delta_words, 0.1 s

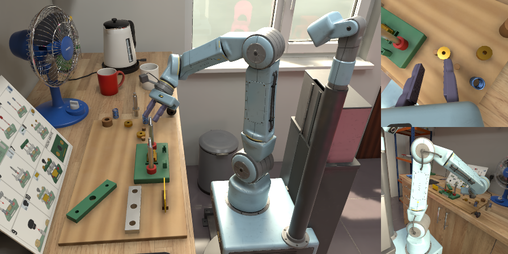R -135 582 971, -51 63 -58, -75 0 66, 34. Base. Camera 664, 1 54 84, 100 -1 0

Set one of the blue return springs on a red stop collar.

R left 5 up 5 away 35 cw 9 B500500500
